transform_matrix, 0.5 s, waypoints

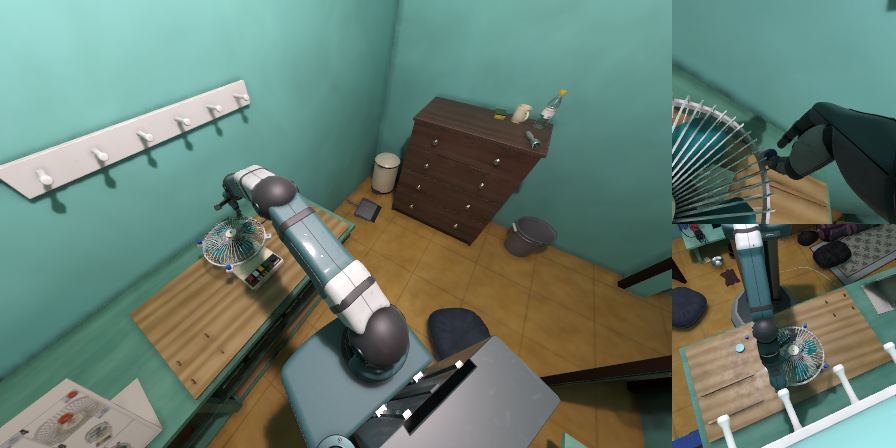R 797 132 964, 0 0 -100, 99 15 0, 9, tips 15 30 124, 15 64 126, 6 43 74. Base. Camera 5 131 1666, 54 -35 -77, -54 -84 0
matrix: -0.153 0.988 -0.001 0.797 0.988 0.153 0.002 0.132 0.002 0.000 -1.000 0.964; gripper: 0.009; thumb: 0.015 0.030 0.124; index: 0.015 0.064 0.126; middle: 0.006 0.043 0.074
base: 0.000 0.000 0.000

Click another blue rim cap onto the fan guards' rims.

matrix: -0.153 0.988 0.000 0.796 0.988 0.153 0.002 0.131 0.002 0.000 -1.000 0.947; gripper: 0.013; thumb: 0.015 0.027 0.124; index: 0.015 0.066 0.125
